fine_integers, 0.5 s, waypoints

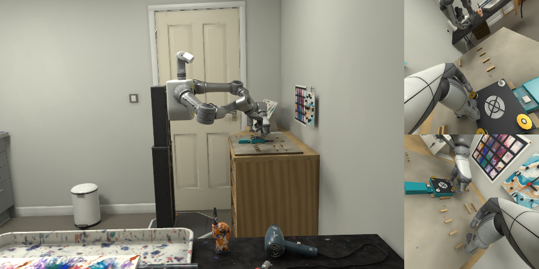R 549 -248 1024, 0 0 -100, 80 59 0, 6, tips 17 35 122, 18 67 124, 7 47 80, -10 44 71. L 631 -28 943, 1 2 -100, -16 99 2, 9, tips 17 -33 122, 18 -70 123, 7 -47 80, -11 -43 71. Base. Camera 313 -2492 1437, -5 98 -18, 100 4 -4
54859,-24761,102359,14142,28052,0,626,1704,3462,12225,1838,6702,12399,663,4715,7988,-1049,4392,7139,63100,-2803,94303,-2493,31187,293,926,1676,-3269,12190,1821,-6966,12333,673,-4663,8001,-1087,-4322,7134,0,0,0

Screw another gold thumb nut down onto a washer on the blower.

54871,-24703,102387,14137,28043,-15,606,1661,3508,12221,1829,6662,12384,656,4739,8014,-1050,4391,7064,62548,-2795,94238,-14191,27846,-30,940,1696,-3344,12187,1822,-6963,12318,670,-4689,7977,-1091,-4326,7081,0,-9,1
